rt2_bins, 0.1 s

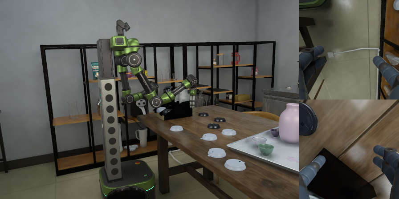R 577 -258 884, -1 0 -100, -60 -80 0, 88, tips 0 -53 146, 12 52 147, -12 52 147. L 444 389 784, 0 0 -100, 17 98 0, 88, tips 0 53 146, 12 -52 147, -12 -52 147. Base. Camera -363 -1942 1276, 30 94 -17, 95 -32 -5

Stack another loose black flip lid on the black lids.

0 145 135 125 128 128 128 78 128 128 128 128 128 128 128 128 128 128 128 128 128 128 128 76 128 128 128 128 128 128 128 128 128 128 128 128
